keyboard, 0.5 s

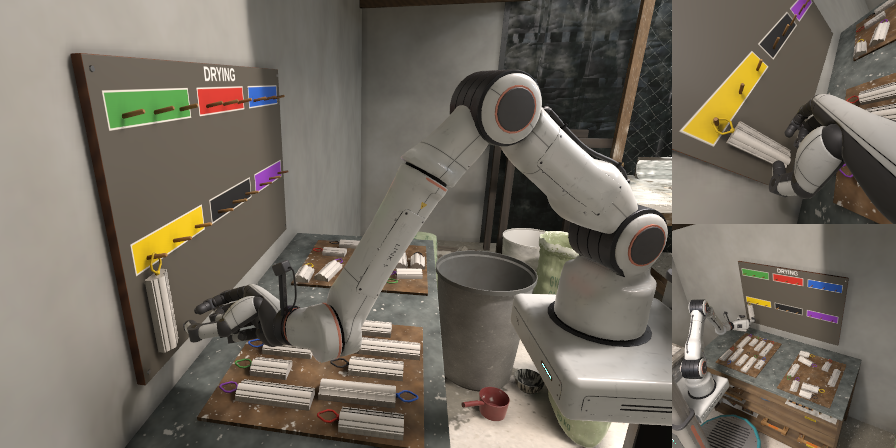R -274 414 677, -98 19 -8, -6 13 99, 33, tips 22 29 160, 22 104 162, 9 62 105, -14 57 94, -30 56 84. Base. Camera 1382, 0 32 95, 100 1 0

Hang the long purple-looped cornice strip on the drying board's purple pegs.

> d33 f18 s2 k13 q10 l10 x1
